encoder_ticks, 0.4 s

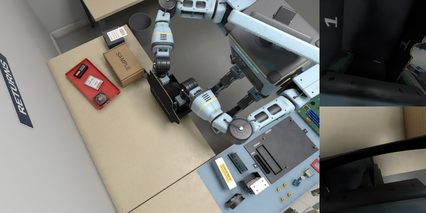R joints 119 43 -106 104 83 -73 61, 518 -212 866, 10 -1 -99, 3 -100 1, 9. L joints 110 6 -97 91 78 -86 1, 464 -30 853, 9 6 -99, -99 -8 -9, 108. Torso joints 411. Base. Camera 789 270 1958, -18 -31 -94, -87 50 0
3406,2533,838,3232,2994,1212,2739,9,3295,2121,948,3088,2935,1072,2059,108,411,0,0,2048

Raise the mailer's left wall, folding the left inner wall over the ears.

3407,2531,835,3233,2988,1209,2740,1,3294,2186,928,3154,2915,1088,1939,108,411,0,0,2048
